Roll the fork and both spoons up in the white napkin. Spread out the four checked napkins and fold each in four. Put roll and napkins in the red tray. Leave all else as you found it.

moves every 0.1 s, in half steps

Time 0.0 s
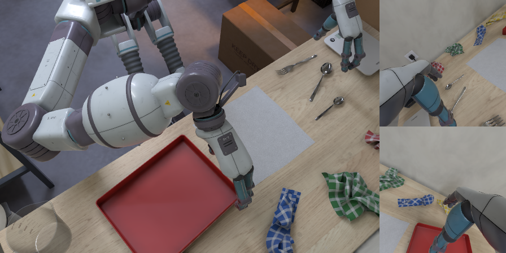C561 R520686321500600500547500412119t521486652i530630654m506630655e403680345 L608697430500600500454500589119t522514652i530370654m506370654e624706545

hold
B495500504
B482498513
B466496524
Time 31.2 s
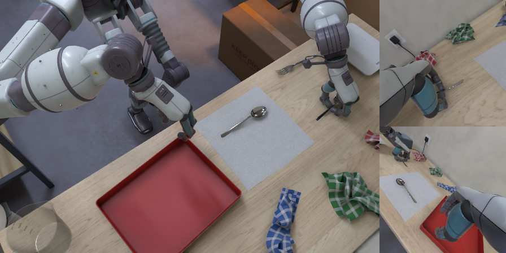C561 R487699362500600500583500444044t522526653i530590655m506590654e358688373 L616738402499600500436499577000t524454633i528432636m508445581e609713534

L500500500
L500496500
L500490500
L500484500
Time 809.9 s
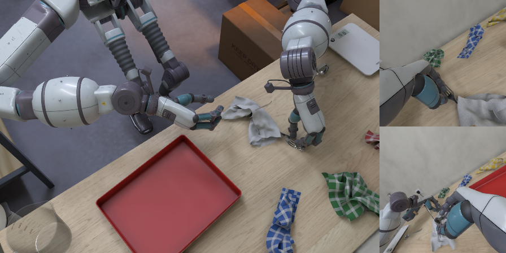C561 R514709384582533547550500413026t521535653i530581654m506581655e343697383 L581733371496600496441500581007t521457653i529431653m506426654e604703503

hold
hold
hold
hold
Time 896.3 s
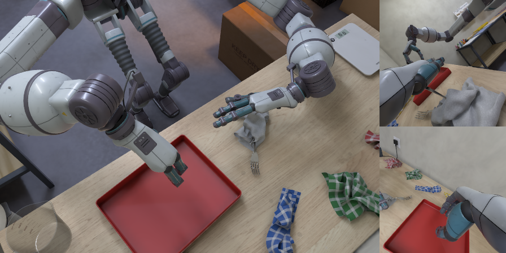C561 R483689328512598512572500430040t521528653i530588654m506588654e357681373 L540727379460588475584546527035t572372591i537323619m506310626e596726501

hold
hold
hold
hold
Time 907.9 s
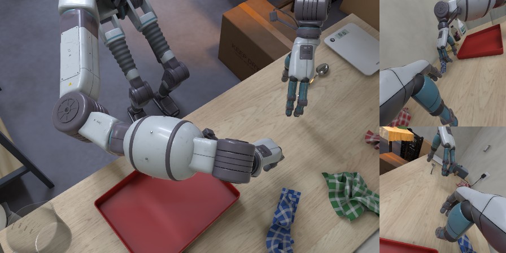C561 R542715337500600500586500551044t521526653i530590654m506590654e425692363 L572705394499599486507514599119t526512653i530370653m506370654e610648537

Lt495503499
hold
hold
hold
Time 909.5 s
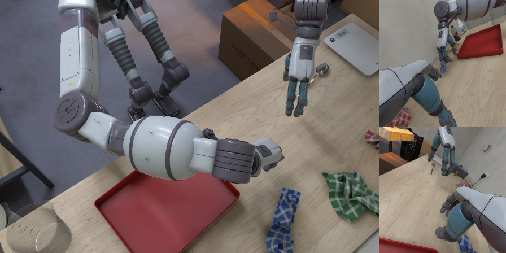C561 R542715337500600500586500551044t521526653i530590654m506590654e425692363 L572705394499599486507514599119t522514652i530370654m506370654e610648537

hold
hold
hold
hold
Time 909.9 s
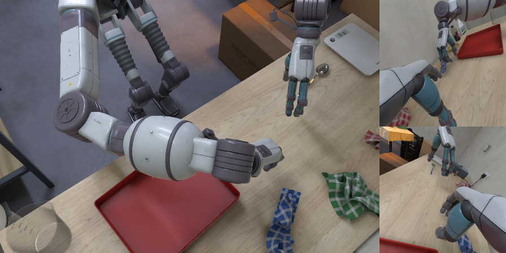C561 R542715337500600500586500551044t521526653i530590654m506590654e425692363 L572705394499599486507514599119t522514652i530370654m506370654e610648537

hold
hold
hold
hold
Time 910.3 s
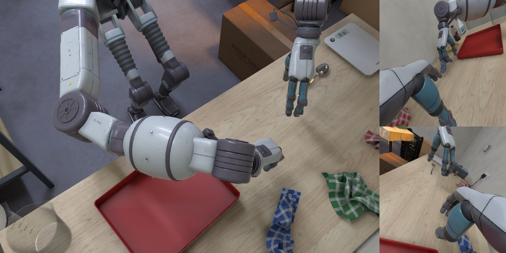C561 R542715337500600500586500551044t521526653i530590654m506590654e425692363 L572705394499599486507514599119t522514652i530370654m506370654e610648537

hold
hold
hold
hold
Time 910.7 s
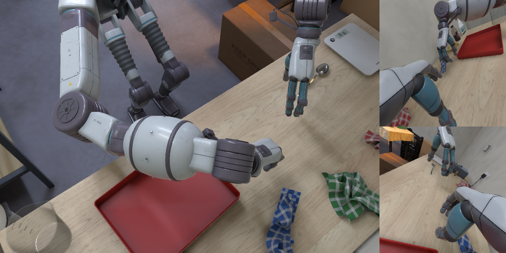C561 R542715337500600500586500551044t521526653i530590654m506590654e425692363 L572705394499599486507514599119t522514652i530370654m506370654e610648537

hold
hold
hold
hold
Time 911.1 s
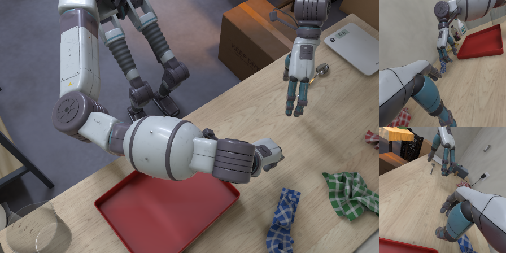C561 R542715337500600500586500551044t521526653i530590654m506590654e425692363 L572705394499599486507514599119t522514652i530370654m506370654e610648537

hold
hold
hold
hold
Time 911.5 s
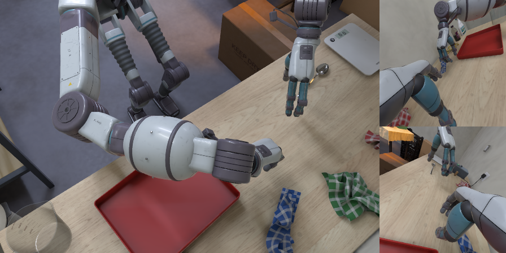C561 R542715337500600500586500551044t521526653i530590654m506590654e425692363 L572705394499599486507514599119t522514652i530370654m506370654e610648537

hold
hold
hold
hold
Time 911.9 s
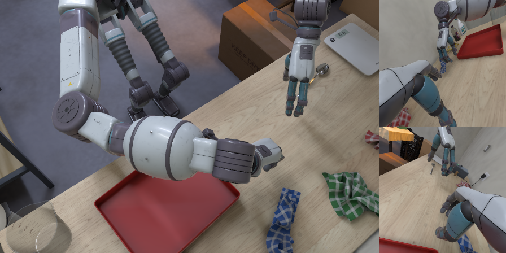C561 R542715337500600500586500551044t521526653i530590654m506590654e425692363 L572705394499599486507514599119t522514652i530370654m506370654e610648537

hold
hold
hold
hold
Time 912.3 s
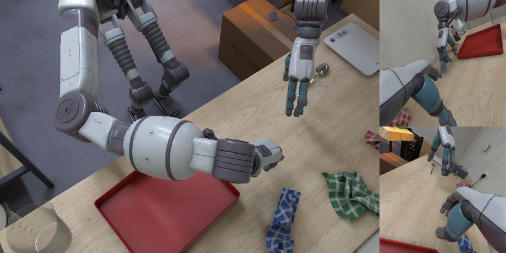C561 R542715337500600500586500551044t521526653i530590654m506590654e425692363 L572705394499599486507514599119t522514652i530370654m506370654e610648537

hold
hold
hold
hold
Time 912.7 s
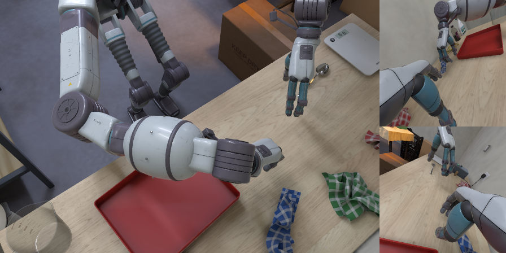C561 R542715337500600500586500551044t521526653i530590654m506590654e425692363 L572705394499599486507514599119t522514652i530370654m506370654e610648537

hold
hold
hold
hold
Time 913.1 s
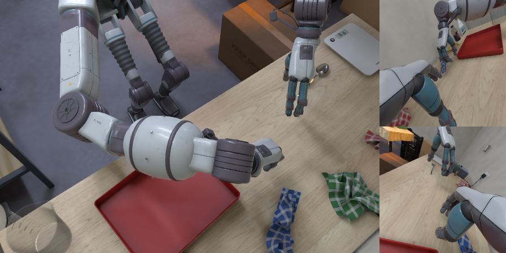C561 R542715337500600500586500551044t521526653i530590654m506590654e425692363 L572705394499599486507514599119t522514652i530370654m506370654e610648537

hold
hold
hold
hold
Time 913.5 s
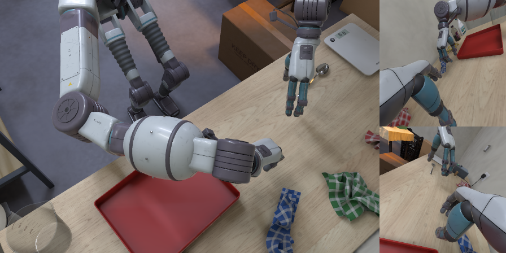C561 R542715337500600500586500551044t521526653i530590654m506590654e425692363 L572705394499599486507514599119t522514652i530370654m506370654e610648537

hold
hold
hold
hold
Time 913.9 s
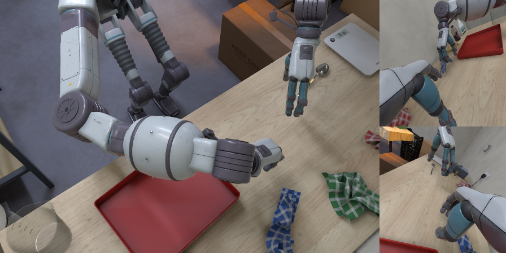C561 R542715337500600500586500551044t521526653i530590654m506590654e425692363 L572705394499599486507514599119t522514652i530370654m506370654e610648537

hold
hold
hold
hold
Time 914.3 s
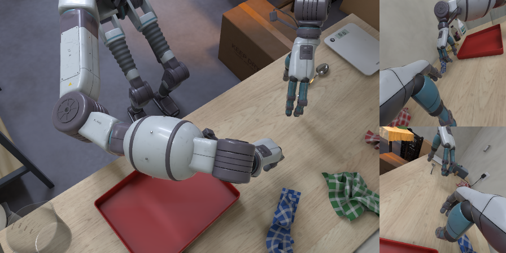C561 R542715337500600500586500551044t521526653i530590654m506590654e425692363 L572705394499599486507514599119t522514652i530370654m506370654e610648537

hold
hold
hold
hold
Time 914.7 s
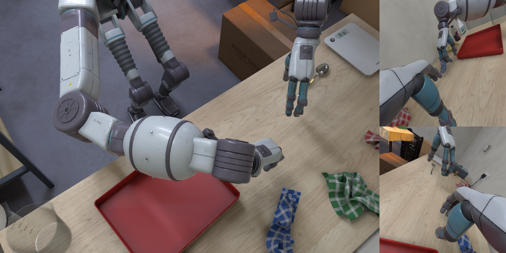C561 R542715337500600500586500551044t521526653i530590654m506590654e425692363 L572705394499599486507514599119t522514652i530370654m506370654e610648537

hold
hold
hold
hold
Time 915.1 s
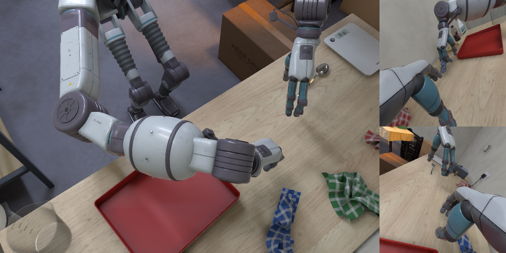C561 R542715337500600500586500551044t521526653i530590654m506590654e425692363 L572705394499599486507514599119t522514652i530370654m506370654e610648537

hold
hold
hold
hold
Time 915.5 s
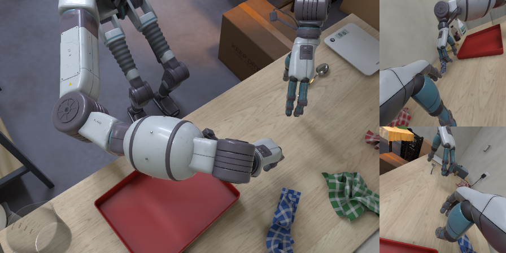C561 R542715337500600500586500551044t521526653i530590654m506590654e425692363 L572705394499599486507514599119t522514652i530370654m506370654e610648537

hold
hold
hold
hold
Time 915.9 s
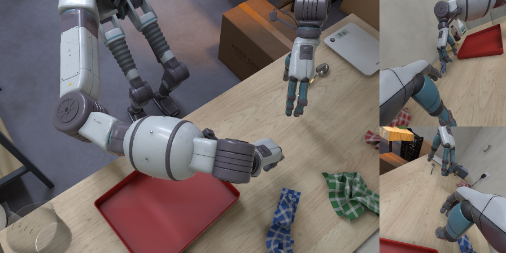C561 R542715337500600500586500551044t521526653i530590654m506590654e425692363 L572705394499599486507514599119t522514652i530370654m506370654e610648537

hold
hold
hold
hold
